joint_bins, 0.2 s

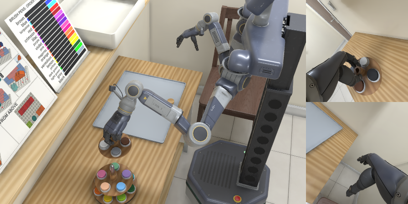R joints 6 12 33 119 16 -100 -33, 402 -341 118, 0 0 -100, 100 0 0, 96, tips 15 -12 123, 21 106 124, 4 106 125, -13 107 122, -28 104 102. L joints 67 70 -60 82 29 -98 59, 504 535 230, 0 0 -100, -41 -91 0, 21, tips 14 -28 124, 24 -64 125, 6 -65 125, -10 -43 56, -22 -42 51. Torso joints 556. Base. Camera 63 1384 1357, 22 -68 -70, -95 -31 0

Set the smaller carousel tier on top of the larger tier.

128 129 128 128 128 127 128 255 128 128 128 128 128 128 128 128 128 128 128 128 128 128 128 128 135 132 108 124 125 137 17 128 128 128 128 128 128 128 128 128 128 128 128 128 128 128 127 128 128 128
